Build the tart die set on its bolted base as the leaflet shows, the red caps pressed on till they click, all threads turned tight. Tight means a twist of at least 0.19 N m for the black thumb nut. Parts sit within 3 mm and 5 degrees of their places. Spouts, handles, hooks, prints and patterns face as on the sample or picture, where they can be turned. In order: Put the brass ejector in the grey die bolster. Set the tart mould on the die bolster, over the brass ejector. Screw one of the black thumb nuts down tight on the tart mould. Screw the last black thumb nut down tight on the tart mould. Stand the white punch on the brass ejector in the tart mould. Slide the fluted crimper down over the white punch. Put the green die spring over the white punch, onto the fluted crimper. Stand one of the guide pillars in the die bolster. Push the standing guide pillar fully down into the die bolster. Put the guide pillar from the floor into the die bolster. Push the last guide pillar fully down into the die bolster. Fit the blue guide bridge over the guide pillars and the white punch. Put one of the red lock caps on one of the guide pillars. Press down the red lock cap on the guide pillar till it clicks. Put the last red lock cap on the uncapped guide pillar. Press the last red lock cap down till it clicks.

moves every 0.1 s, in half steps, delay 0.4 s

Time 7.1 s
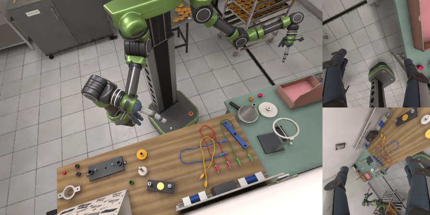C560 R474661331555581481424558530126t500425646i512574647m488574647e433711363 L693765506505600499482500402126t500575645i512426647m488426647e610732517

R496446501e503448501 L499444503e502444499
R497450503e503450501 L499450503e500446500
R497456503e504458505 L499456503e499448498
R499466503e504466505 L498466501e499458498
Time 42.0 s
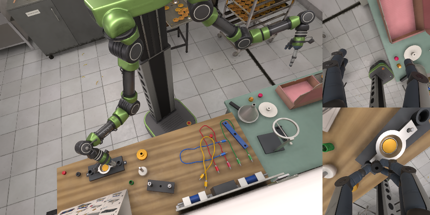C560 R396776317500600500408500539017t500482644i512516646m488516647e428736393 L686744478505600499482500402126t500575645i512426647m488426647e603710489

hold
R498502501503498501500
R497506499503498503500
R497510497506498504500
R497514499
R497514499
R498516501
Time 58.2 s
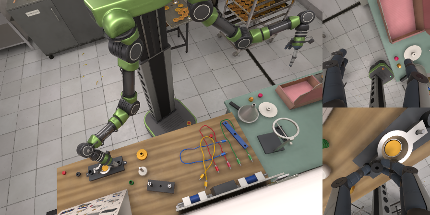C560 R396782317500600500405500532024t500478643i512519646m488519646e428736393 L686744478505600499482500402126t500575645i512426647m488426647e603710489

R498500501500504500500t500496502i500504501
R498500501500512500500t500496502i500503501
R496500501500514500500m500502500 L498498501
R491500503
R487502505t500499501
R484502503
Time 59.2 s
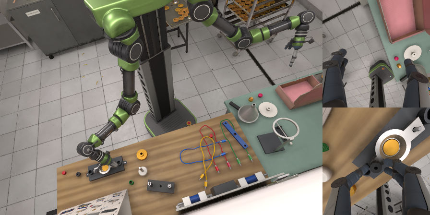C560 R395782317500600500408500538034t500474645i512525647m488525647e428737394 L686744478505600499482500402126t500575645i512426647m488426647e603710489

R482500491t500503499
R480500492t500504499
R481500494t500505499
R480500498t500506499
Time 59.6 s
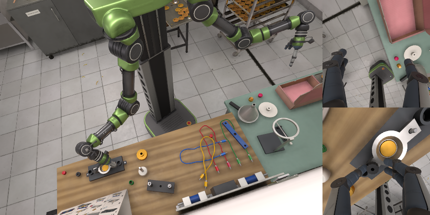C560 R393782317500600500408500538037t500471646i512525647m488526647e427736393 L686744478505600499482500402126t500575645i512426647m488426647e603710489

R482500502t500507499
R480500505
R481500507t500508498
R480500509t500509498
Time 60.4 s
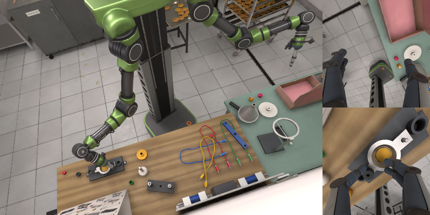C560 R388782315500600500408500539039t500469646i512525647m488526647e424735390 L686744478505600499482500402126t500575645i512426647m488426647e603710489

R491500518t500501500
R495500516t500498500
R494500515500500500500t500496501
R496500514t500495501
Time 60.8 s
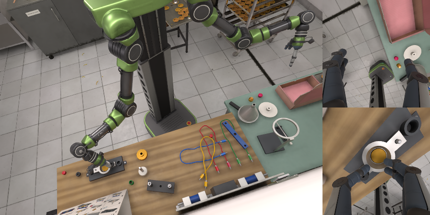C560 R385782316500600500408500539030t500478644i512525647m488526647e423735390 L686744477505600499482500402126t500575645i512426647m488426647e603710489

R497500516t500494501
R500502517t500494501
R504502518t500494502
R508502516t500494502
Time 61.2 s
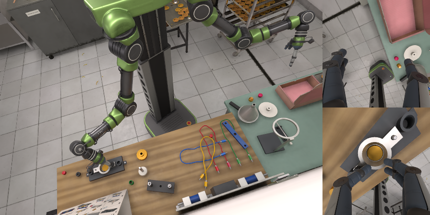C560 R384782319500600500408500539028t500480644i512525647m488526647e423735391 L686744478505600499482500402126t500575645i512426647m488426647e603710489

R510502516t500494502
R512502515t500493502
R515502512t500492502
R516502509
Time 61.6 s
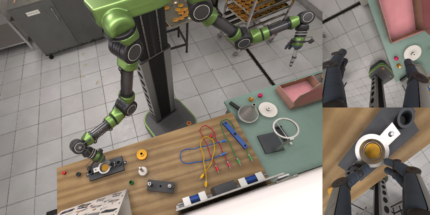C560 R384782321500600500408500539031t500477644i512525647m488526647e423735393 L686744478505600499482500402126t500575645i512426647m488426647e603710489

R517502507t500491501
R518502504
R519502500t500490501
R518502498t500489502
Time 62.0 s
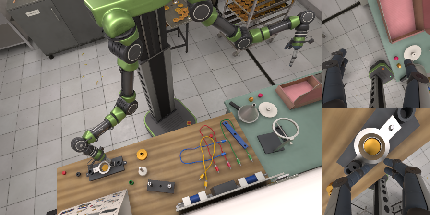C560 R385782323500600500408500539032t500476645i512525647m488526647e425736395 L686744478505600499482500402126t500575645i512426647m488426647e603710489

R520502495t500488502
R519502493t500487502
R519502489t500486502
R518504485t500485502
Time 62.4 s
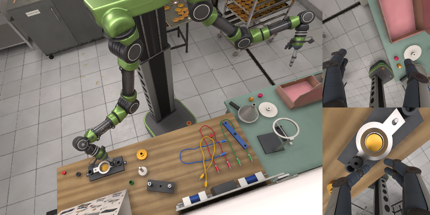C560 R387782324500600500408500539031t500477645i512525647m488526647e427737396 L686744478505600499482500402126t500575645i512426647m488426647e603710489

R514502487
R497502499500500500500t500487502
hold
hold
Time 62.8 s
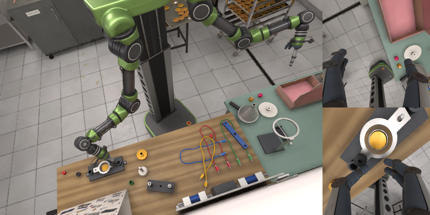C560 R390781324500600500408500539034t500474645i512525647m488526647e428737397 L686744478505600499482500402126t500575645i512426647m488426647e603710489

Rt500504500
Rt500507499
Rt500509499
Rt500510499
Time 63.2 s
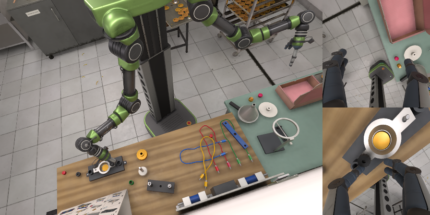C560 R391782323500600500408500538045t500463647i512525647m488526647e428737397 L686744478505600499482500402126t500575645i512426647m488426647e603710489

Rt500510499
R498500501t500509499
R500500506498502501500
R511500501t500505499
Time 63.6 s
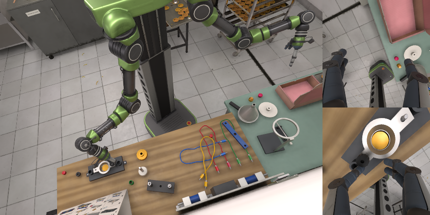C560 R391782324500600501408500538043t500465647i512525647m488526647e428737397 L686744478505600499482500402126t500575645i512426647m488426647e603710489

R523500486t500505499i500499500m500499500
R527500467t500506500i500495500m500495500
R522498452
R512496454t500504501i500495500m500495500
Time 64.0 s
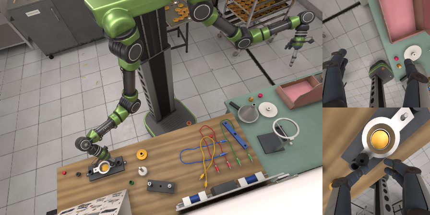C560 R391782324500600500408500538034t500474646i512525647m488526647e428738397 L686744478505600499482500402126t500575645i512426647m488426647e603710489

R500496464t500499500i500495500m500495500
Ri500495500m500495500
Ri500500499m500495500
Ri500501500m500498500
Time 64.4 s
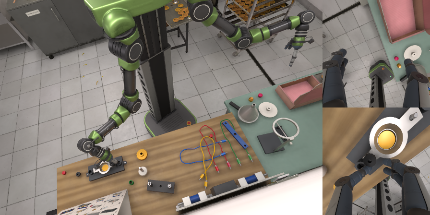C560 R395782321500600500408500539024t500481645i512522647m488522647e429738397 L686744478505600499482500402126t500575645i512426647m488426647e603710489

Rt500514495i500491497m500492497
Rt500526488i500481493m500483493
Rt500532482i500475489m500477489
Rt500530484i500477490m500477489
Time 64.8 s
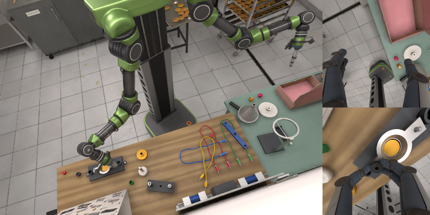C560 R395782316500600500408500539021t500480646i512518647m488518647e428737394 L686744477505600499482500402126t500575645i512426647m488426647e603710489

hold
hold
R496498501500502500500m500477489
R496498501500506500500
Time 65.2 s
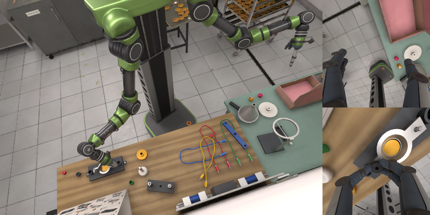C560 R395782316500600500408500539016t500483644i512516646m488516646e428737394 L686744478505600499482500402126t500575645i512426647m488426647e603710489

R496498501500510500500
R496498501499516498500
R496498501499528498500
R496498501500542500500
R496498501500550500500
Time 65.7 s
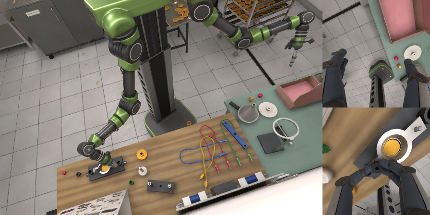C560 R395782316499600500408499540016t500483644i512515646m488516646e428737394 L686744478505600499482500402126t500575645i512426647m488426647e603710489

R496498501498552501500
R496498501498544501500
R496498501500534500500
R496498501500526500500
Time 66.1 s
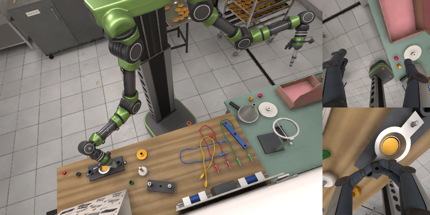C560 R395782316500600500415500552016t500483644i512515646m488516646e429737396 L686744478505600499482500402126t500575645i512426647m488426647e603710489

R496498501499522498500
R496498501499520498500
R494498502500520500500
R496498501500520500500
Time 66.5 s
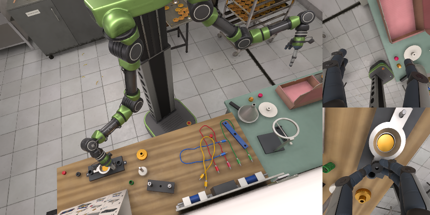C560 R395782316499600500430500571016t500483644i512515646m488516646e432739399 L686744478505600499482500402126t500575645i512426647m488426647e603710489

R496498501498520501500
R498500501500496500500
hold
hold
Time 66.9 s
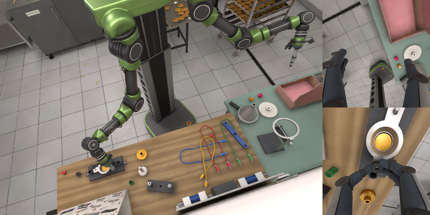C560 R395782316500600500438500579016t500483644i512515646m488517646e433739400 L686744478505600499482500402126t500575645i512426647m488426647e603710489

hold
hold
Rt500518493i500486495m500485494
R496498501t500503499i500497499m500497499
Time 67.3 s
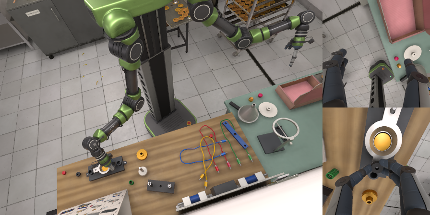C560 R395782316500600500439499580016t500483644i512515646m488517646e433739401 L686744478505600499482500402126t500575645i512426647m488426647e603710489

R496496501t500499500i500501500m500501500
R498496501t500498500i500502500m500502500
R498496501t500497500i500504500m500503500
R498496501t500495500i500507500m500506500
R499496503t500494500i500508500m500506500
R499494503
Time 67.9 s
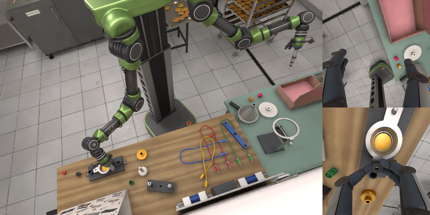C560 R395781316500600500439499579019t500481645i512516646m488518646e433739400 L686744478505600499482500402126t500575645i512426647m488426647e603710489

R498484501
R496472501
R489464498
R475466494
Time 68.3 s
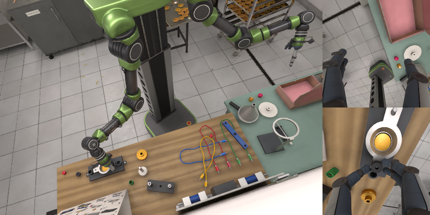C560 R395781316500600500439499579029t500476645i512522646m488523646e433739400 L686744478505600499482500402126t500575645i512426647m488426647e603710489

R443474488499504498500t500503500i500498500m500497500
R411482480499508498500t500499500i500501500m500500501
R383490475499512498500t500502500i500498500m500497500
R367498472500512500500t500499501i500500501m500501500
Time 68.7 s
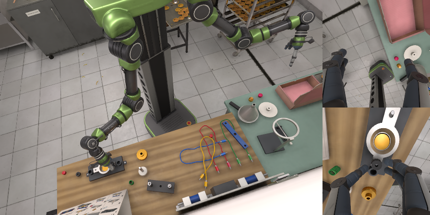C560 R395777316500600500439499579035t500473645i512525646m488525647e432739400 L686744478505600499482500402126t500575645i512426647m488426647e603710489

R361508472500512500500
R361516472500514500500
R364524473500514500500
R368530474499514503500
